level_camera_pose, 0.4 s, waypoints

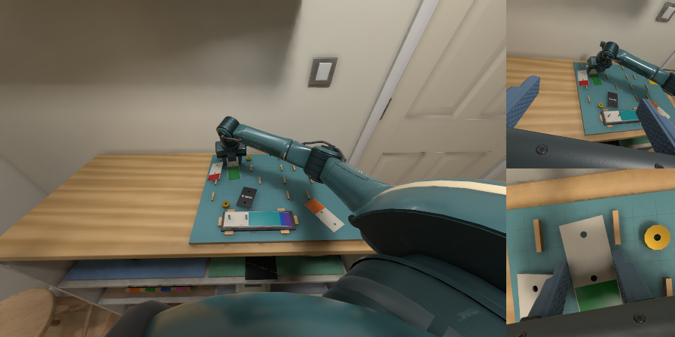R -87 440 570, -5 92 38, 99 -1 14, 49. L -276 45 117, 25 41 88, 97 -3 -26, 110. Base. Head -31 40. Camera 467, 0 64 77, 100 0 0
R478610393495592538599499514049 L431511279525541588597497474110 B500500500 E500500

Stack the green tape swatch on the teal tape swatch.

R479602391494592538598499518036 E501500
